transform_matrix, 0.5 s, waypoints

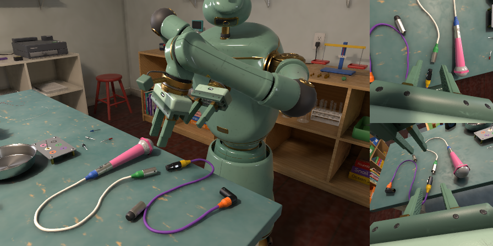R 530 142 108, 84 0 -54, -3 -100 -4, 40. L 684 163 122, 23 -23 -95, -37 -92 13, 40. Camera 1083 609 412, -68 -62 -39, -67 74 0
right matrix: 0.538 -0.028 0.843 0.530 -0.052 -0.999 0.000 0.142 0.842 -0.044 -0.538 0.108; gripper: 0.040
left matrix: 0.901 -0.367 0.232 0.684 -0.316 -0.921 -0.229 0.163 0.297 0.133 -0.946 0.122; gripper: 0.040

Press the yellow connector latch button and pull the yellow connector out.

done
